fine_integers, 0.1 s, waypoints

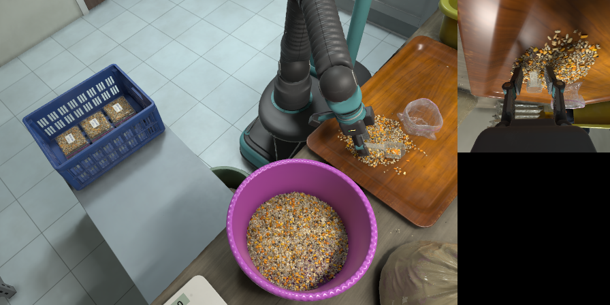R 338 434 812, -22 36 -91, -85 -52 1, 40. Camera 904 594 1613, -33 -43 -84, -69 72 -10
33777,43388,81166,-25117,14114,5591,3992

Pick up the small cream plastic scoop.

33715,43508,80792,-25087,14147,5576,0
